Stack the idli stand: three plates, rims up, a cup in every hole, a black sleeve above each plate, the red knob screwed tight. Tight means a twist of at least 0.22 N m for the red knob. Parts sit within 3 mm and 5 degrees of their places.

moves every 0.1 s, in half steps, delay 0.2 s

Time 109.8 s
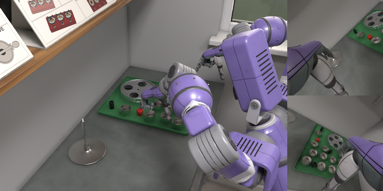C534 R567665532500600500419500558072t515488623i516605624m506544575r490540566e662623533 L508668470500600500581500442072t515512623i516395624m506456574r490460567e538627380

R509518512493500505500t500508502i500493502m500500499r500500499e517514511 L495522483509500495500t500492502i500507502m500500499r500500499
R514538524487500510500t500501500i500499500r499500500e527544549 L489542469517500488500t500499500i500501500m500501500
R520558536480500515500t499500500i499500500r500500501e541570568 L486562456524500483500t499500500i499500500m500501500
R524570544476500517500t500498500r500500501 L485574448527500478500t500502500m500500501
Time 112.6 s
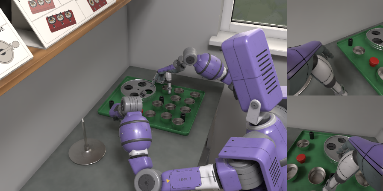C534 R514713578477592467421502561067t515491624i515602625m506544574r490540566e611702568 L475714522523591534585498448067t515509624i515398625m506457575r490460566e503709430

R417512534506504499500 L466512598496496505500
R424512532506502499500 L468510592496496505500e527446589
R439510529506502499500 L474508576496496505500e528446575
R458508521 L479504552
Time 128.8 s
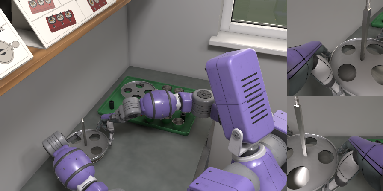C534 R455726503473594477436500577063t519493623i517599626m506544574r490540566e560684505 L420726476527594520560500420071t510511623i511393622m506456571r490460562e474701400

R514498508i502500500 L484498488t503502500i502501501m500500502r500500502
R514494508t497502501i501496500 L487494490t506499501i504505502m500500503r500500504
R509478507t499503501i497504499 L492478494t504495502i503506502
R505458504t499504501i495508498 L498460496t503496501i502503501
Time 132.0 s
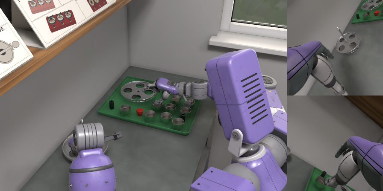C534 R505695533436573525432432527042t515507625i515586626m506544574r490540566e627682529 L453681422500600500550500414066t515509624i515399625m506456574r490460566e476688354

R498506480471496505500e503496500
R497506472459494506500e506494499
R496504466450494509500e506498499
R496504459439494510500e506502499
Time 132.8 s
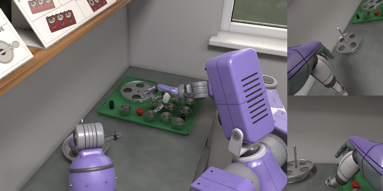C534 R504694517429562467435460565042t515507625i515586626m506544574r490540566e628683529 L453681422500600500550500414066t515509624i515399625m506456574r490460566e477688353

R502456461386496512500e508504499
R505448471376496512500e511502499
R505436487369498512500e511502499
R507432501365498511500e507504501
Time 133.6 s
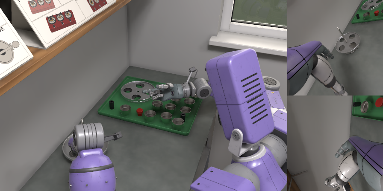C534 R506666512429444458431567526042t515507625i515586626m506544574r490540566e631684528 L453681422500600500550500414066t515509624i515399625m506456574r490460566e477688353

R516472581351496515500e511506499
R517488589351498518500e508506499
R521504590356498522500e507506498
R522520586360500523500e507504498
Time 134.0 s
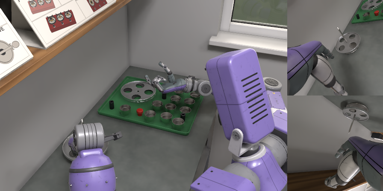C534 R510659532436430533425547454042t515507625i515586626m506544574r490540566e633685528 L453681422500600500550500414066t515509624i515399625m506456574r490460566e477688354

R522534578366502525500e507504498
R523546571372504527500e504504498
R522552563381508529500e508502499
R522558553387510528500e508502499
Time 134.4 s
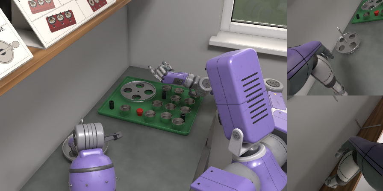C534 R515667552445483582422475443042t515507625i515586626m506544574r490540566e635686528 L453681422500600500550500414066t515509624i515399625m506456574r490460566e477688353

R524558541397512528500e504502498
R522556530406514526500e504502498
R520556523415516525500e504502498
R519552518423518524500e504502498 Le498502503
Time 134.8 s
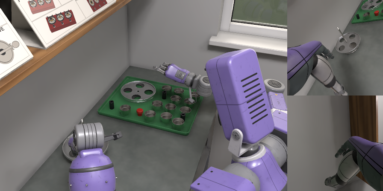C534 R520682561450538578429431488042t515507625i515586626m506544574r490540566e636687527 L453681422500600500550500414066t515509624i515399625m506456574r490460566e477688353

R517546511434516519500e506500499
R515540507445514515500e506502499
R513528503456514514500e503498500
R510524500467512510500e503500500
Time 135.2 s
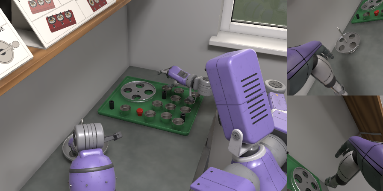C534 R523693563451566557441427533042t515507625i515586626m506544574r490540566e637687527 L453681422500600500550500414066t515509624i515399625m506456574r490460566e476689354

R507516501478508506500
R504510501488504503500
hold
hold
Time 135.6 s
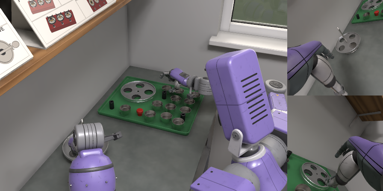C534 R525697563450573547447432550042t515507625i515586626m506544574r490540566e638687527 L453681422500600500550500414066t515509624i515399625m506456574r490460566e476689354

R500502503498500499500
R505510509489504491500
R513520515480508484500
R517526521475512480500
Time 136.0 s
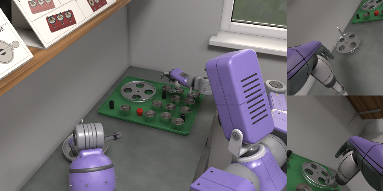C534 R526698564453576545446435553042t515507625i515586626m506544574r490540566e637687527 L453681422500600500550500414066t515509624i515399625m506456574r490460566e476689354

R520530523473512479500
R520532523473512476500
R519530525472514478500
R519530525472514478500
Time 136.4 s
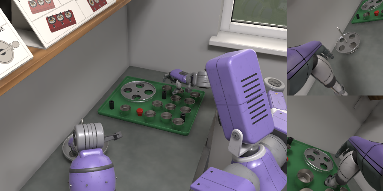C534 R531706569471591531443458570042t515507625i515586626m506544574r490540566e634684528 L453681422500600500550500414066t515509624i515399625m506456574r490460566e476689354

R520530526472512478500
R519530525472512478500
R519532525472514478500e463486504
R517528524476512479500
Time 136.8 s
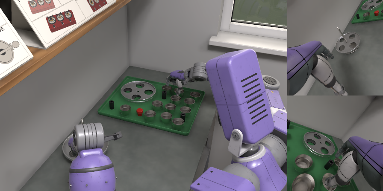C534 R535712573487598514445481581042t515507625i515586626m506544574r490540566e628682529 L453681422500600500550500414066t515509624i515399625m506456574r490460566e476689354

R515522520481510482500
R509516512487506490500
hold
hold
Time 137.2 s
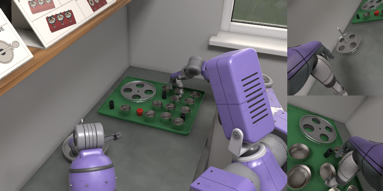C534 R539717576500600500449500586042t515507625i515586626m506544574r490540566e621681529 L453681422500600500550500414066t515509624i515399625m506456574r490460566e477688353

hold
R501516498
R503532500503500500500
R503538500
R501536498t500502500i500498500
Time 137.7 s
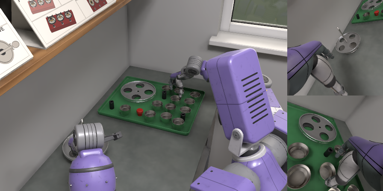C534 R539720576500600500450500586042t515507625i515586626m506544574r490540566e622682529 L453681422500600500550500414066t515509624i515399625m506456574r490460566e477688353

R501532498t500508500i500492500
R500526500t500511500i500489500
R500514500t500511500i500489500
Rt500499500i500499500
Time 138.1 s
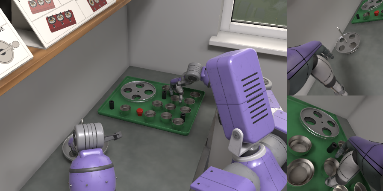C534 R539727576500600501449500586036t515512625i515581626m506544574r490540566e623685529 L453681422500600500550500414066t515509624i515399625m506456574r490460566e477688353

Rt500503499i501495499m500500499r500500499
Rt500508499i501491499m500500497r500500497
Rt500511499i501490499
Rt501513499i501488499m500500497r500500497
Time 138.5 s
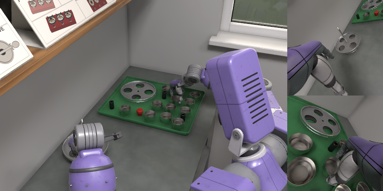C534 R539728576500600501450499586033t515513624i515578625m506544573r490540565e623685529 L453681422500600500550500414066t515509624i515399625m506456574r490460566e477688353

Rm500500497r500500497
Ri501487498m500500497
R500496500m500500497r500500497
R500478500
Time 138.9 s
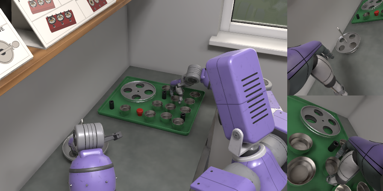C534 R539728576500600501450499586032t515514624i515578626m506544570r490540562e623685529 L453681422500600500550500414066t515509624i515399625m506456574r490460566e477688353

R503454500i501488498m500500497r500501497
R516430502500502500500e506468499 L500500500
R538422504m500500497r500501498
R569446509
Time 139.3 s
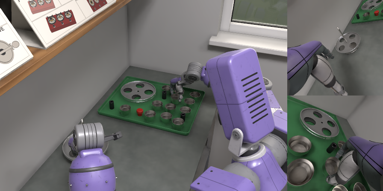C534 R540721576500600501450499586032t515514625i515577625m506544566r490541558e623682529 L453681422500600500550500414066t515509624i515399625m506456574r490460566e477688353

R588480511m500501498r500501498
R578498510
R556498506
R529500502
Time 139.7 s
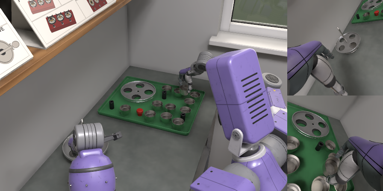C534 R555712578500600501450499587032t515514625i515577625m506544564r490542556e636680527 L453681422500600500550500414066t515509624i515399625m506456574r490460566e477688354

hold
hold
hold
hold
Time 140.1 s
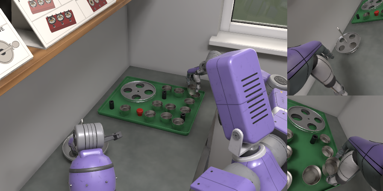C534 R560712579500600501450499587032t515514625i515577625m506545563r490542556e639681526 L453681422500600500550500414066t515509624i515399625m506456574r490460566e477688354

L500500503 B500500501
L501500506 B500500502
L501500508500502500500 B500500504
L503500510 B500500505
L501500511500502500500 B500500506
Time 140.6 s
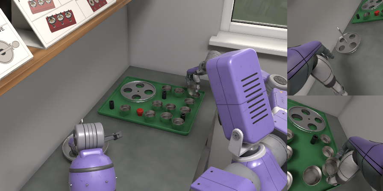C534 R559712579500600501450500587032t515514625i515577625m506545563r490542556e638681527 L453681422500600500551500414066t515509624i515399625m506456574r490460566e476688354

L502500514500504500500 B500500507
L502500517 B500500508
L504500518500504500500 B500499509
L504500521500504500500 B500499511
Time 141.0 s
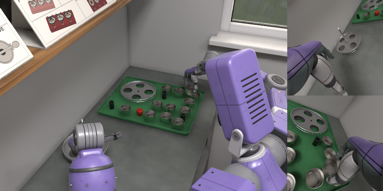C534 R556712578500600501448500586032t515514625i515577625m506545563r490542556e636681527 L453681422500600500550500414066t515509624i515399625m506456574r490460566e476689354

L504500524500504500500 B500500512
L505500527500504500500 B501500513
L503500525500506500500 B501500513
L505500529500506500500 B500500514
